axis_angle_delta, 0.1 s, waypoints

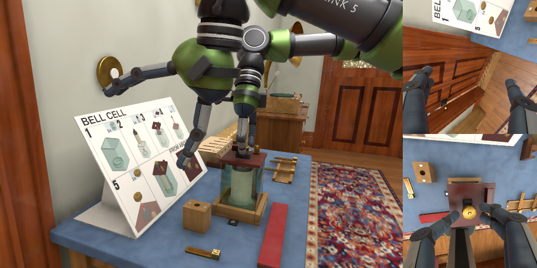R 561 132 188, 6 -17 -98, 32 -93 18, 35, tips 0 -28 145, 12 25 146, -12 25 146. L 563 434 291, 65 29 -71, -64 -29 -71, 126, tips 0 75 145, 12 -74 147, -12 -74 147. Base. Camera 273 690 378, 58 -77 -26, -79 -61 1

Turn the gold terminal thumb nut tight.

right position: 0.0 0.1 0.0; rotation: 0.01 0.01 1.00 36.8; gripper: 3.7; thumb: 0.0 0.0 0.0; index: 0.0 0.0 0.0; middle: 0.0 0.0 0.0
left position: 0.0 0.0 0.0; rotation: -0.04 -1.00 -0.02 0.2
